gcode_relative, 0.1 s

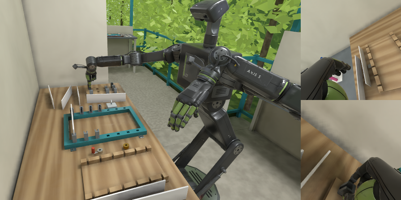R 554 -578 893, -1 1 -100, -1 -100 -1, 5, tips 15 32 124, 15 61 125, 7 44 72, -10 40 64, -21 39 58. L 349 338 1106, -1 1 -100, -97 -25 1, 96, tips 15 12 123, 21 -106 124, 4 -106 125, -13 -107 122, -28 -104 102. Base. Camera 687 793 1434, -38 -82 -43, -92 39 7

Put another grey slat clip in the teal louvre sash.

T1 G91 G1 X-0.4 Y0.3 Z10.0 A0.0 B0.0 C0.0 S0.0
T1 M100 (middle) 0.0 0.0 -1.1
T1 M100 (ring) 0.0 0.0 -1.3
T1 M100 (little) 0.2 0.5 -1.2
